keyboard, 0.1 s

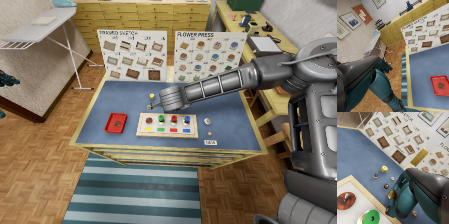R -21 494 343, 0 100 0, -16 0 99, 13, tips 17 27 107, 18 65 108, 6 44 64, -10 42 57. L -412 218 185, 0 100 0, 41 0 -91, 96, tips 15 12 123, 21 -106 124, 4 -106 125, -13 -107 122. Base. Head -24 58. Camera 1431, 0 85 53, 100 0 0

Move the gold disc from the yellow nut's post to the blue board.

R> d14 f6 w11 x13
